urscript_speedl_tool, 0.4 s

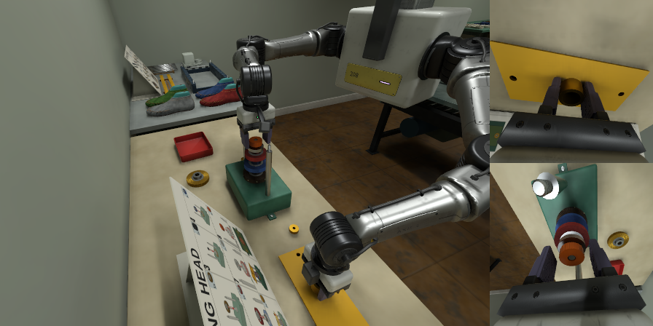R 20 357 592, 0 100 1, -94 0 -35, 56. L 153 546 263, 0 100 0, 37 0 -93, 36. Base. Camera 572, -2 60 80, 100 4 0

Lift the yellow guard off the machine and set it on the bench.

speedl(in_tool([-0.002, 0.000, 0.004, -0.02, 0.00, 0.01]), a=5) # right
rq_move(211) # right
speedl(in_tool([0.000, -0.001, 0.007, 0.00, 0.00, 0.00]), a=5) # left
rq_move(99) # left
set_base([0.000, 0.000, 0.000])
